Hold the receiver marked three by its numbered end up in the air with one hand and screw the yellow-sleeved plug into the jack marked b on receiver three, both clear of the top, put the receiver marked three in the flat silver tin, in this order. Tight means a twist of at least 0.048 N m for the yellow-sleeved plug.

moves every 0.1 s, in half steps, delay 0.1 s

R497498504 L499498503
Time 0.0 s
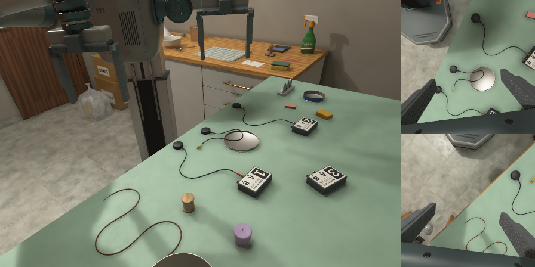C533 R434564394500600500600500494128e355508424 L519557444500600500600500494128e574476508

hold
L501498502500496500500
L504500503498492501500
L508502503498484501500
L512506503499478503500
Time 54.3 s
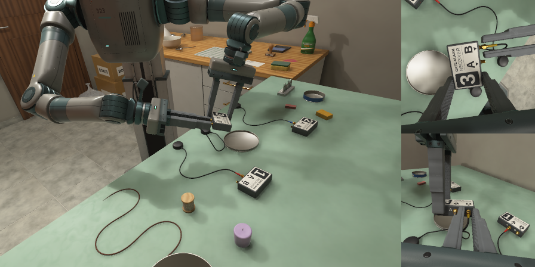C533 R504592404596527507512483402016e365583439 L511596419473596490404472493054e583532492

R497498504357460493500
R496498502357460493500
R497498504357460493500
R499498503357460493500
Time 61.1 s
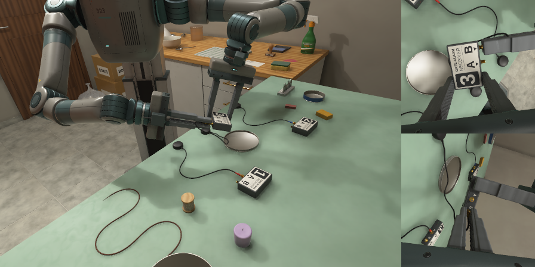C533 R504592404596527507526405517008e367587442 L511596419473596490404472493054e583532492

R497498504621534507500
R498496501634538507500
R498496501639540507500
R499496503641540508500
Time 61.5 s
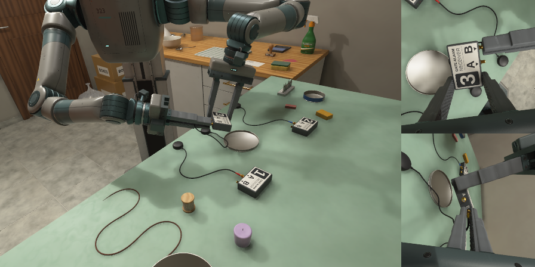C533 R504592404596527507526420446008e366585441 L511596419473596490404472493054e583532492

R497498504643540507500
R497498504643540507500
R497498504643540507500
R496496502643540507500
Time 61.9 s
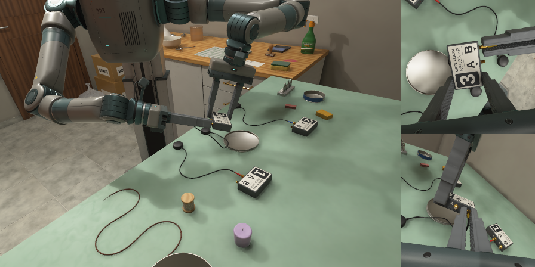C533 R505592404596527507511486402008e365583440 L511596419473596490404472493054e583532492

R496496502643540507500
R497496504643540507500
R497498504641540508500
R497496504641540508500
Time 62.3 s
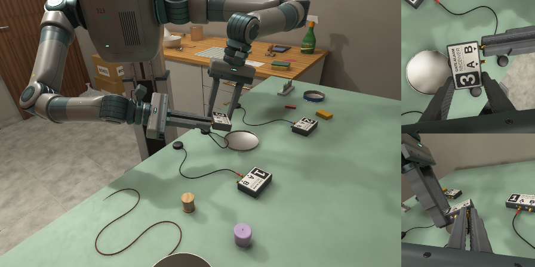C533 R504592404596527507488562422008e364580438 L511596419473596490404472493054e583532492

R497498504641540508500
R497496504643540507500
R496496502643540507500
R497496504643540507500
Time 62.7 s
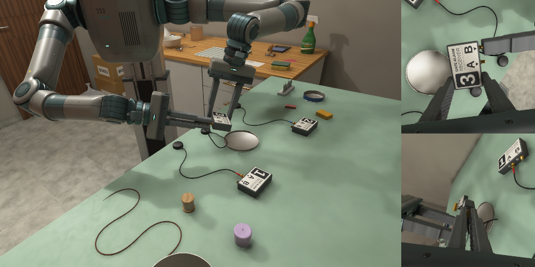C533 R504592404596527507474596494008e362576435 L511596419473596490404472493054e583532492

R498496501641540508500
R497498504634538507500
R496498502598526506500
hold
